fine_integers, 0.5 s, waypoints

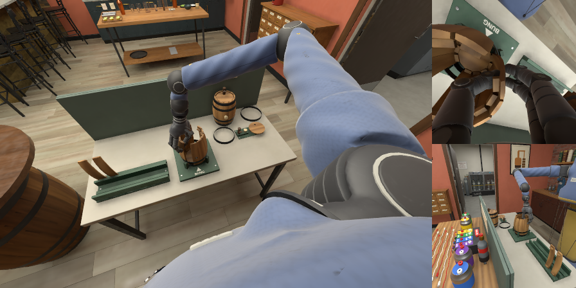R 672 -137 199, -6 19 -98, -31 93 20, 3, tips 0 -16 176, 15 9 178, -15 9 177. Base. Camera 123 -44 890, 54 -31 -79, -50 -87 0
67184,-13656,19858,4933,-30560,-3057,292,0,-1648,17580,1517,887,17769,-1517,901,17742,0,0,0

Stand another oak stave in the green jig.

67177,-13675,19784,4932,-30573,-3071,1169,0,-2022,17595,1517,1236,17787,-1517,1249,17760,1,5,7
